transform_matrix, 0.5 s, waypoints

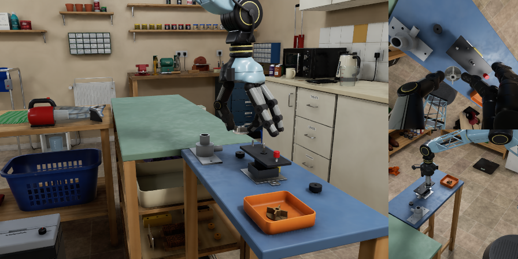R 775 224 1002, 1 -2 -100, 47 -88 3, 37, tips 0 -32 175, 30 95 176, 0 28 178, -30 103 174. Camera 283 -452 1204, 44 86 -25, 89 -46 -2
matrix: 0.882 0.471 0.011 0.775 0.471 -0.882 -0.024 0.224 -0.002 0.026 -1.000 1.002; gripper: 0.037; thumb: 0.000 -0.032 0.175; index: 0.030 0.095 0.176; middle: 0.000 0.028 0.178; ring: -0.030 0.103 0.174

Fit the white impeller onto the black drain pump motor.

matrix: 0.363 0.931 0.025 0.810 0.932 -0.363 -0.001 0.188 0.008 0.024 -1.000 0.996; gripper: 0.022; thumb: 0.000 -0.023 0.173; middle: 0.000 0.013 0.174; ring: -0.030 0.107 0.170
